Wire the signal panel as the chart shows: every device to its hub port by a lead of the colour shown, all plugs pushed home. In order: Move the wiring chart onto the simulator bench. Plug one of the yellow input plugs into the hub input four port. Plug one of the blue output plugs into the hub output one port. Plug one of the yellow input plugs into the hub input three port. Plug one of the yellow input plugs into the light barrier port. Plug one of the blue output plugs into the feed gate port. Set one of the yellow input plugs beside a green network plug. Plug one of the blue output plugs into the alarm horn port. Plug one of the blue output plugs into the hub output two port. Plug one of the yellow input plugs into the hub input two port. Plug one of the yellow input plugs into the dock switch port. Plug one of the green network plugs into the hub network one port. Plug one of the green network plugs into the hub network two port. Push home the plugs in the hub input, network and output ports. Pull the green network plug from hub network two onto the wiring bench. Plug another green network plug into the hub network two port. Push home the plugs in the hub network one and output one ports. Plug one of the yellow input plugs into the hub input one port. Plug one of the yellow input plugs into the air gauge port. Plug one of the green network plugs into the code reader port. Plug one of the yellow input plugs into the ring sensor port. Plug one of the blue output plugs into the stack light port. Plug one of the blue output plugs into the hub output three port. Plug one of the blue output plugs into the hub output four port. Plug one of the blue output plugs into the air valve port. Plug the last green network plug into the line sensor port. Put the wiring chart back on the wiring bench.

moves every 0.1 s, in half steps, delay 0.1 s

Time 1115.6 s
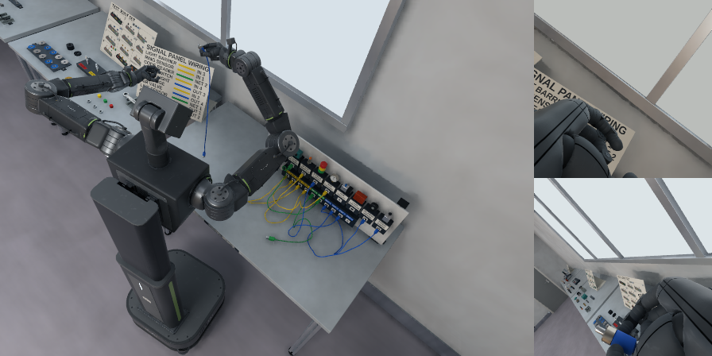C552 R462682524402519503507516599004t516525591i515546593m505538553r492536547l482535543e540721456 L414750571596526507507500400014t514479591i514442591m505463562r492467556l482467550e332718486

R439498516502488499500 B499494479
R443498515500490500500e459488528 B499494480
R444500517501490502500e462488525 B499494481
R450500515501490502500e462490526 B499495482
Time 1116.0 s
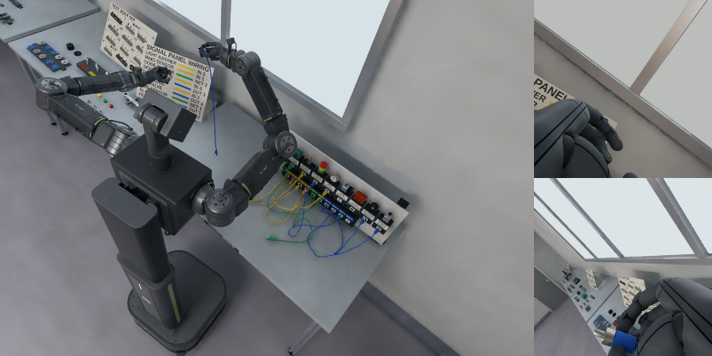C552 R462682524402520503506516599004t515525591i517546593m505538553r492536547l482535543e537720454 L426749569597526501501500400014t514479591i514442591m505463562r492467556l482467550e338718491

R450498513 B499495483
R453498514500492500500t502506498 B499495484
R457498512500492500500 B499496485
R460498510500492500500 B499496486
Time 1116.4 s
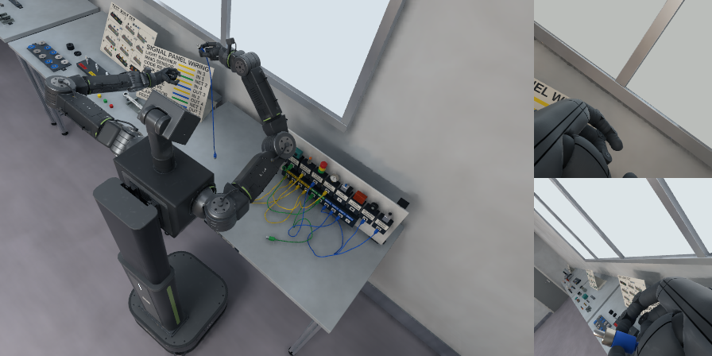C552 R462682524402519503506515599004t515525591i517546593m505538553r492536547l482535543e536719451 L436749568597526496496500400014t514479591i514442591m505463562r492467556l482467550e344718494

R463498511500492500500 B499496487
R466498509 B499496488
R471498505500494500500 B499497489
R473500504 B499498491
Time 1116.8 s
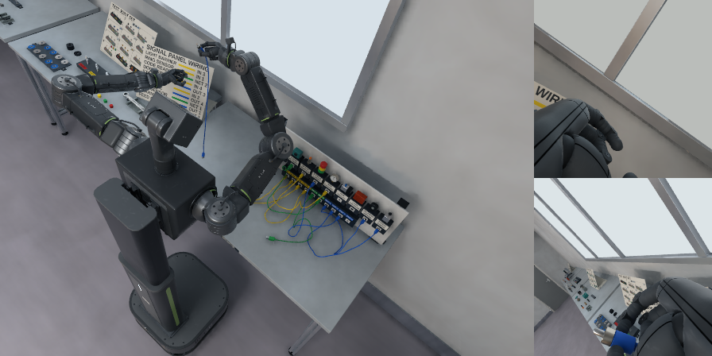C552 R461682525402519503506516599004t515525591i517546593m505538553r492536547l482535543e533718449 L443749567596526493493500400014t514479591i514442591m505463562r492467556l482467550e348718496

R477500503500496500500 B500498493
R480500504 B500498494
R486498502 B500498495
R492498499500498500500 B500499496
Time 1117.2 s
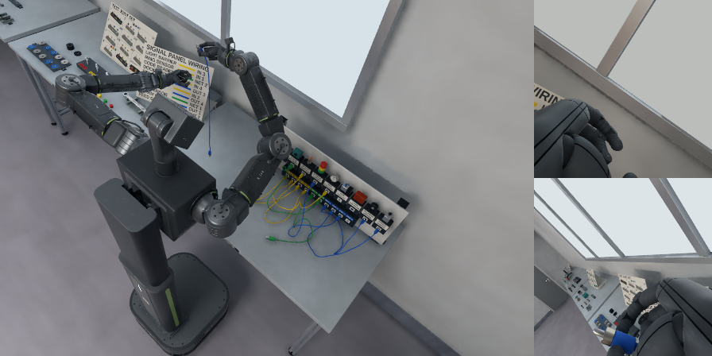C552 R461682525402520503506516599004t515525591i517546593m505538553r492536547l482535543e532718448 L447749566596526491490500400014t514479591i514442591m505463562r492467556l482467550e351718498

R493498498
R495498497
hold
hold
